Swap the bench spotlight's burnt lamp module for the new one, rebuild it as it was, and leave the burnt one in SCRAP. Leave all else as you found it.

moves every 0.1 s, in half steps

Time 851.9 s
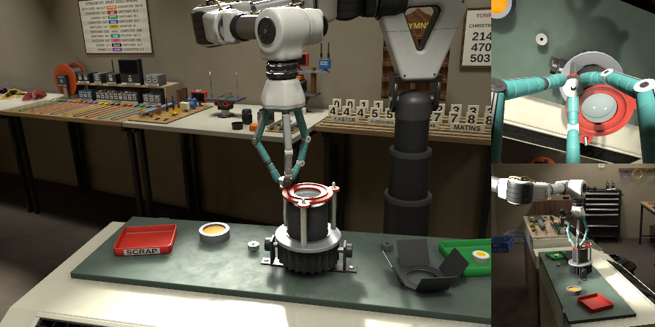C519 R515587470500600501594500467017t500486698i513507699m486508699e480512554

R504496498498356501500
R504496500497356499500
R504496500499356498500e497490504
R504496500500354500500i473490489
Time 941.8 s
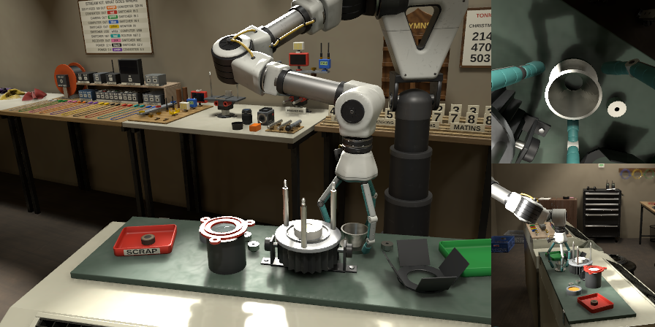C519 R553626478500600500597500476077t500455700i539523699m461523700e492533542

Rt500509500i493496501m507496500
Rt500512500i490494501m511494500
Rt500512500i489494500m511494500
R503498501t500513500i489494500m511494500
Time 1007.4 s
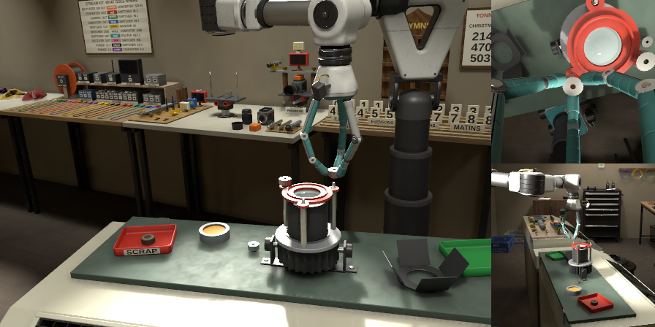C519 R539581464500600500448500585019t500484699i514508699m487508699e486504539

hold
hold
R504510503
R505522502
R505528502e500504500
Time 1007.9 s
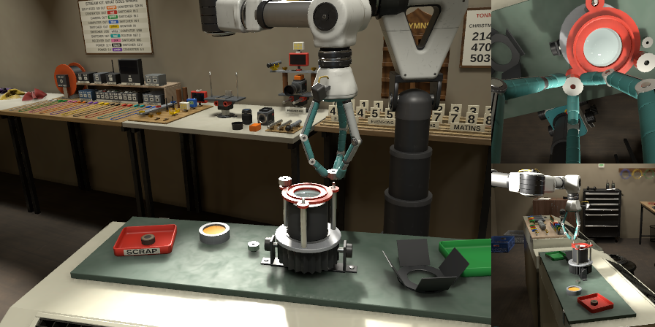C519 R539582464500600500448500585019t500484699i514508699m487508699e486505539

R504524503500508500500
R504514503500546500500
R504504503500590500500
R504500503500622500500m514487494
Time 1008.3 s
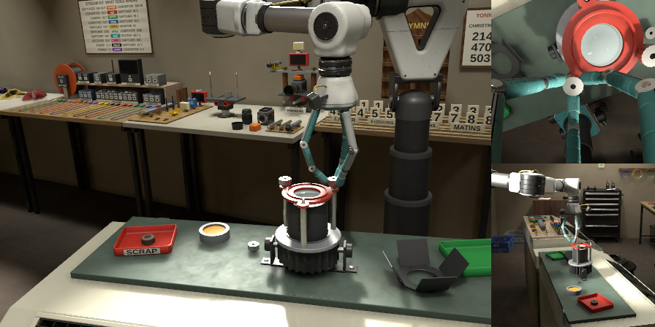C519 R539586464500600500466500594019t500484699i514507699m487508699e486506539

R504500503500638500500
R503500501500642500500e499506503
R503498501500644500500
R503500501500644500500
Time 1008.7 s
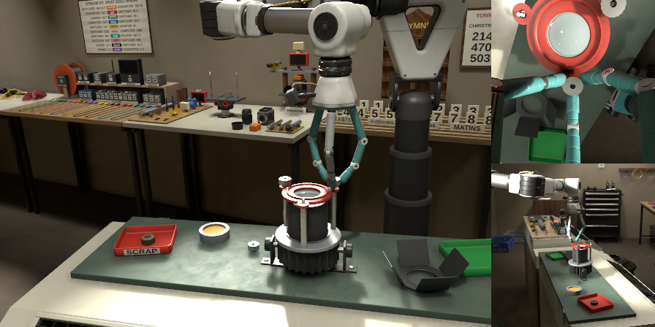C519 R539586464500600500533500594019t500484699i514507699m487507699e487507539

R503500501500644500500e497500504
R501500502500644500500
R501498502500644500500m513487494
R502500504500644500500
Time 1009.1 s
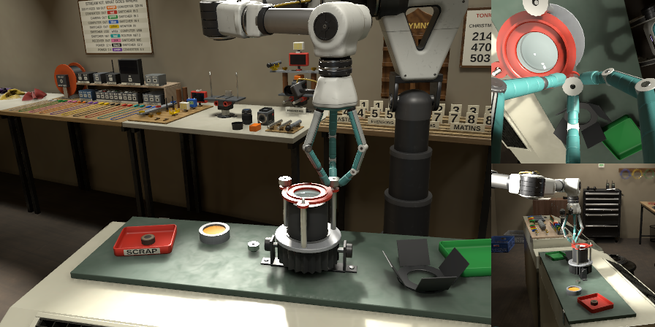C519 R539586464500600500595500531019t500484699i514507699m487507699e487507539

R502500504500646500500
R502500504500646500500
R502500504500644500500e499504503
R504500503500644500500
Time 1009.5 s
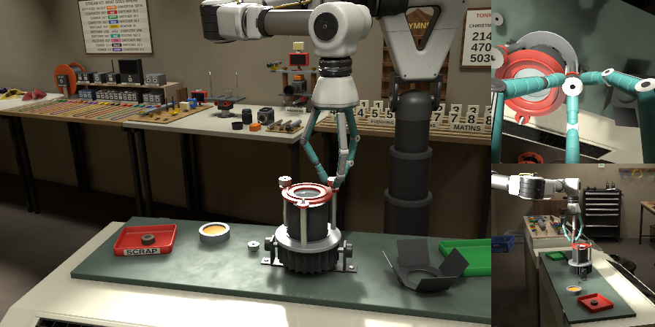C519 R539586464500600499588500452019t500484699i514507699m486507699e487509539

R504498503502644499500
R502500504502644499500
R502500504500644500500e499506503
R504500503500644500500
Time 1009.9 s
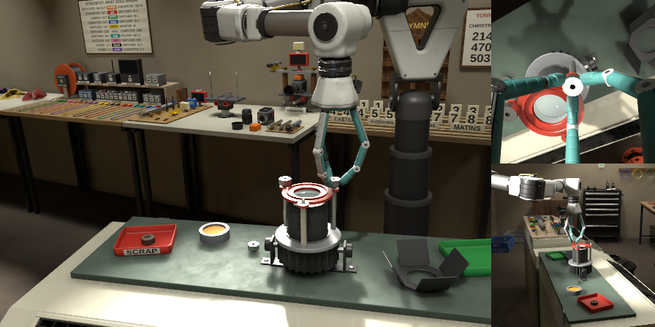C519 R539586464500600500525500403019t500484699i514507699m486507699e487509539

R505498504500644500500
R504500503500644500500e499506503
R504500503500644500500
R504500503500646500500
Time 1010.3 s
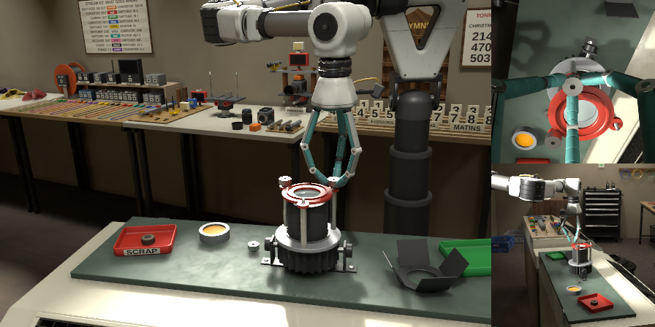C519 R539586464500600500447500415019t500484699i514508699m486507699e487510539

R505498504500646500500e499506503
R504498503500644500500
R504498503500644500500
R504500503500644500500e497504506
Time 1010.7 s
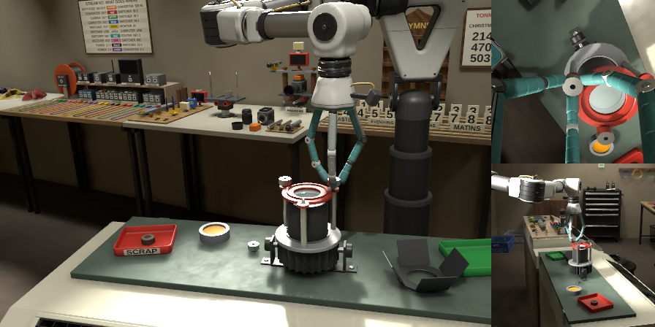C519 R539586464500600500402500481019t500484699i514508699m486507699e487511539

R505500502500638500500
R505500502500600500500
hold
hold
